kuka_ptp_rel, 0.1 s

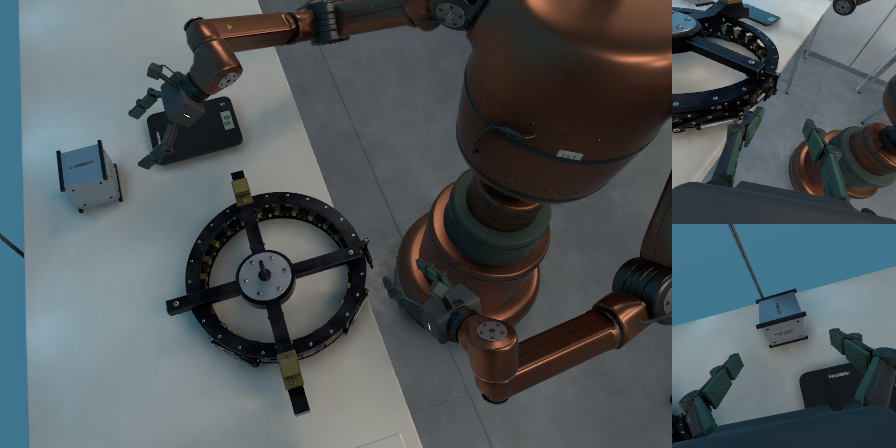R joints -8 54 38 97 -148 64 25, 494 -789 127, 59 -57 -58, -69 -72 0, 137. L joints 52 17 -39 64 -82 86 -84, 490 -129 60, -45 -70 -56, -84 54 0, 70. Torso joints 404. Camera 933 -60 1035, -43 -23 -87, -46 89 0

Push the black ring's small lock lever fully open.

L: PTP_REL {A1 0.28, A2 -1.13, A3 -0.50, A4 -1.26, A5 -0.30, A6 -0.73, A7 -0.42}
